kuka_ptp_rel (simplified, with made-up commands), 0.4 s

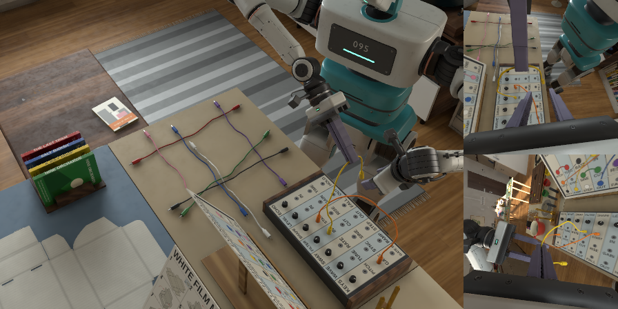R joints 124 18 -117 111 -95 14 -54, 436 154 327, 26 78 -57, -18 -55 -82, 2. L joints 84 53 -70 89 120 -104 -59, 414 220 271, -33 -42 -85, -93 28 22, 45. Torso joints 381. Base. Camera 1320 452 1325, -53 -41 -75, -62 79 0

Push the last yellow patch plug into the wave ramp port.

R: GRIP(0.0)
L: PTP_REL {A1 -0.23, A2 0.12, A3 -0.18, A4 0.84, A5 0.40, A6 -0.93, A7 0.36}
